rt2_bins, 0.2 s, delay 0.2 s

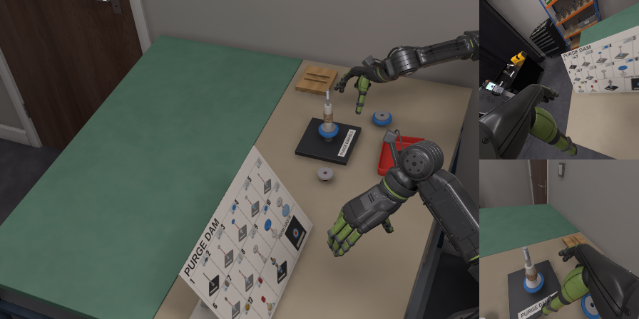R 328 -574 150, 49 7 -87, 16 -99 1, 96, tips 15 -12 123, 23 106 124, 6 99 126, -10 40 66, -21 39 59. L 525 75 364, 0 0 -100, -100 0 0, 96, tips 15 12 123, 21 -106 124, 4 -106 125, -13 -107 122, -28 -104 102. Base. Camera 838 887 1459, -8 -71 -70, -97 21 -10

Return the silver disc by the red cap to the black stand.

0 127 133 128 128 130 132 10 128 137 129 128 124 129 128 122 128 128 128 128 128 128 128 128 128 128 128 128 128 0 128 128 128 128 128 128 128 128 128 128 128 128 128 128 128 128 128 128
